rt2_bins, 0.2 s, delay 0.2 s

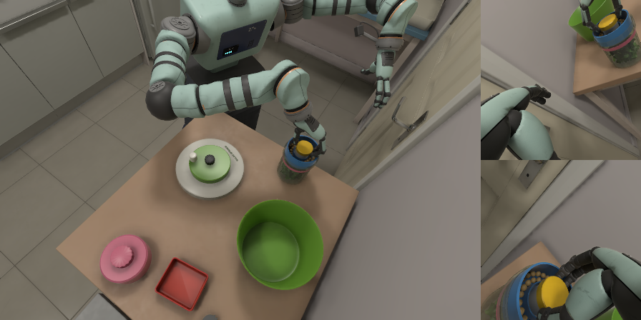R 617 -107 145, 2 -3 -100, 90 44 0, 38, tips 13 14 104, 18 65 105, 3 65 105. L 574 165 187, 0 0 -100, -86 51 0, 81, tips 13 31 89, 18 -110 90, 3 -110 91. Base. Camera 811 -493 687, -39 33 -86, 54 84 8

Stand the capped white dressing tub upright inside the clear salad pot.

0 128 128 128 128 128 128 180 128 128 128 128 128 128 128 128 128 128 128 128 128 128 128 0 128 128 128 128 128 128 128 128 128 128 128 128
